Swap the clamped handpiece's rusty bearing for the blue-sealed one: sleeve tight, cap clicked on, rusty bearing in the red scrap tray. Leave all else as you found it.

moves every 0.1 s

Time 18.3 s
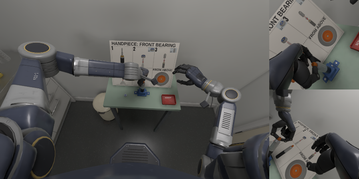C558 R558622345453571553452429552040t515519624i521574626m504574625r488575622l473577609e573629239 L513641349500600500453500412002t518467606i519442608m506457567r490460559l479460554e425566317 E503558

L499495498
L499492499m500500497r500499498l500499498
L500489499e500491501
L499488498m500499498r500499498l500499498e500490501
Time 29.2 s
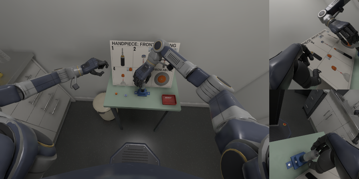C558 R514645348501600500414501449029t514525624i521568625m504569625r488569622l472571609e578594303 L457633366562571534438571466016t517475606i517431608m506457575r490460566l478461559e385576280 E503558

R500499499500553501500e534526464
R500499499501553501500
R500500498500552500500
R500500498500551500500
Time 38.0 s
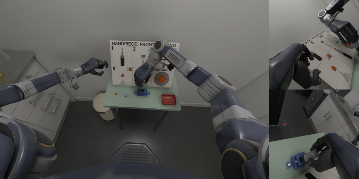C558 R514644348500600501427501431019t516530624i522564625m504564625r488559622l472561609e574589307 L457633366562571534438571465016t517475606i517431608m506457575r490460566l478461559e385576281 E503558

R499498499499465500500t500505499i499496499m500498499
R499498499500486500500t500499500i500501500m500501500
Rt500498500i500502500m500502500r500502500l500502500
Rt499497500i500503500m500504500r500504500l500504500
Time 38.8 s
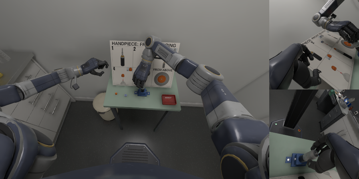C558 R514644348500600500452500412028t516525624i522569626m504569625r488565622l472566609e564584311 L457633366562571534438571465016t517475606i517431608m506457575r490460566l478461559e385576280 E503558

hold
R502499498
hold
Ri499500500
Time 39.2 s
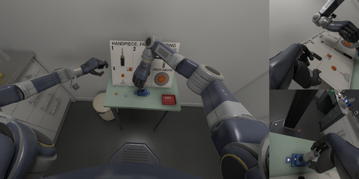C558 R514644348500600500452500412029t515525624i521569626m504569625r488570622l472572609e565584311 L457633366562571534438571466016t517475606i517431608m506457575r490460566l478461559e385576280 E503558

hold
hold
R501500498500522500500
R501500498500545500500e543520481
R503499498500552500500
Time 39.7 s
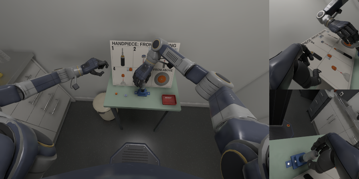C558 R514644348501600500420501440030t515525624i521569626m504569625r488570622l472572609e574589306 L457633366562571534438571465016t517475606i517431608m506457575r490460566l478461559e386576280 E503558

R503499498500553501500
R501499499501554501500e536525465
R500499499500553501500
R500500498500550500500
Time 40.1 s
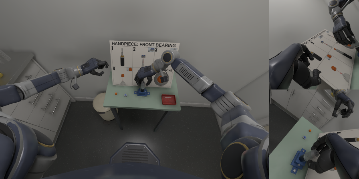C558 R514644348501600500401501517030t515525624i521569626m504569625r488570622l472572609e590600292 L457633366562571534438571466016t517475606i517431608m506457575r490460566l478461559e385576281 E503558

R500500498500548500500
R500499499500547501500
R500499499501547501500
R500500499501548500500e485518490
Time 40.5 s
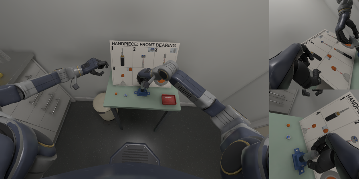C558 R514644348500600500438500578030t515525624i521569626m504569625r488570622l472572609e592609281 L457633366562571534438571466016t517475606i517431608m506457575r490460566l478461559e385576281 E503558

R500500499500550500500
R500500499499552499500
R501500499499553499500e463509514
R501501499500553499500
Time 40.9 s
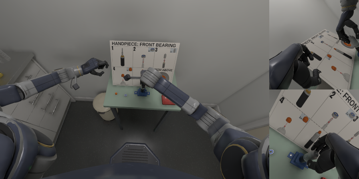C558 R514644348499600500512500599030t515525624i521569626m504569625r488570622l472572609e579615282 L457633366562571534438571466016t517475606i517431608m506457575r490460566l478461559e385576281 E503558

R501501499500553499500e457497524
R501501498499553499500
R501500499499553499500
R500500497499541499500t500504500i500494500m500495500r500495500l500495500
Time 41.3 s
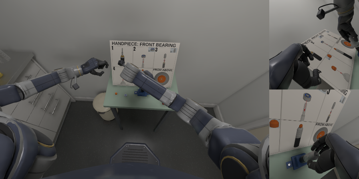C558 R514644349499600500579501562029t515525624i521569626m504569625r488570622l472572609e560613291 L457633366562571534438571465016t517475606i517431608m506457575r490460566l478461559e385576281 E503558

R500499497500519499500
Ri500494500m500495500r500495500l500495500
Rt500503500i500499499m500497500r500496500l500496500
Ri500496499m500499500r500494500l500493500
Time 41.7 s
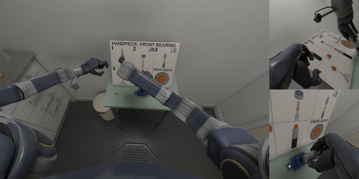C558 R514644348500600501584500554023t516527624i521565626m504564625r488564622l472566609e555612293 L457633366562571534438571466016t517475606i517431608m506457575r490460566l478461559e385576281 E503558

R501500498499499500500t500510498i500493498m500498499
R501500499499487500500t501516495i500489497m500497498r500496500e512500499
R501500499500466500500
R502500498500452500500t501516495i499488497m500495498r500498500l500499500e541508483
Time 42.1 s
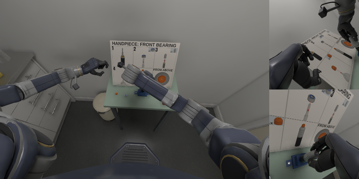C558 R514644348500600500561500580020t516530624i521564626m504564625r488559622l472560609e562613291 L457633366562571534438571466016t517475606i517431608m506457575r490460566l478461559e386576281 E503558

R502499499500448500500
R502499499500448500500e542504479
R501500499500448500500t500516495m501497499
R501500499500448500500e538493486
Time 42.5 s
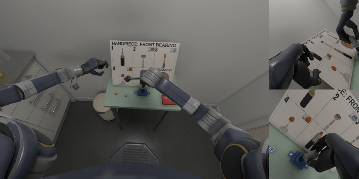C558 R514644348501600500485501599019t516529624i521564626m504563625r488558622l472560609e580615282 L457633366562571534438571466016t517475606i517431608m506457575r490460566l478461559e385576281 E503558

R501500499500447501500
R502500499500448501500
R502500499500451501500
R501500499499452500500
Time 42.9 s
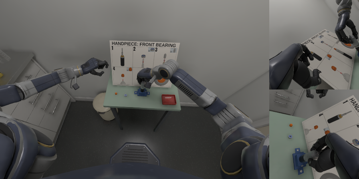C558 R514644348501600500420500560019t516530624i521565626m504564625r488558622l472560609e592607282 L457633366562571534438571466016t517475606i517431608m506457575r490460566l478461559e385576281 E503558

R501500500499453500500
R501500500499452501500
R501499500499450501500
R501499500500448500500
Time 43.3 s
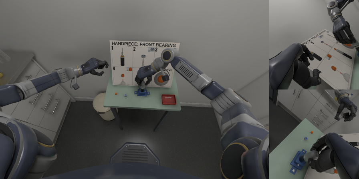C558 R514644348500600500401500489019t516530624i521564626m504564625r488558622l472560609e590598294 L457633366562571534438571466016t517475606i517431608m506457575r490460566l478461559e385576281 E503558

R500500499500447500500e465474537
R500499499499448500500
R500499499499448499500
R500499499500452500500t500511497i500491497m500497499
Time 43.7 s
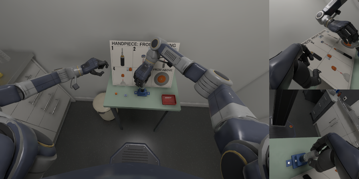C558 R514644348500600501438500421019t516530624i521564626m504563625r488558622l472560609e573587308 L457633366562571534438571465016t517475606i517431608m506457575r490460566l478461559e385576281 E503558

R500499499500471500500t500503500i500497500m500499500
R500499498t500499500i500501500m500501500r500501500l500501500
Rt500498500i499503500m500503500r500503500l500503500
Rt500497500i500504500m500504500r500504500l500504500
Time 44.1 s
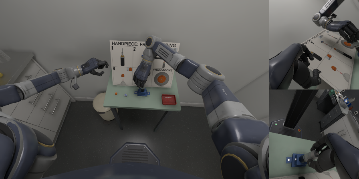C558 R514644348500600501452500412024t516527624i521566626m504565625r488559622l472562609e565584311 L457633366562571534438571466016t517475606i517431608m506457575r490460566l478461559e385576281 E503558

Rt500497500i500504500m500504500r500505500l500505500
Rr500503500l500503500
Ri500502499r500509500l500508500
Rt499499500m500501500r500507500
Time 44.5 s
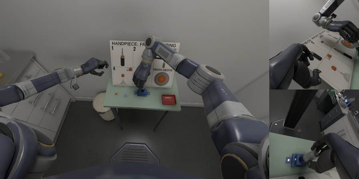C558 R514644348500600500452500412030t516525624i521570626m504569625r488566622l472568609e565584311 L457633366562571534438571466016t517475606i517431608m506457575r490460566l478461559e385576280 E503558

R501499499500513500500i500500499e511502497
R501500499500535500500
R502500498500549500500e546522476
R502499498500553501500
